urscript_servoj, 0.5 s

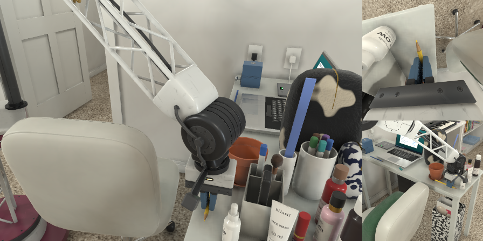R joints -30 42 14 74 6 52 72, 908 540 39, -6 6 -100, -71 -71 0, 6. Camera 1277 254 468, -77 44 -45, 49 87 1
servoj([-0.5313, 0.7249, 0.2486, 1.2870, 0.1041, 0.9053, 1.2511])
rq_move(239)

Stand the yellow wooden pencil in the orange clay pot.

servoj([-0.5346, 0.7068, 0.2455, 1.2942, 0.0848, 0.9108, 1.2668])
rq_move(254)
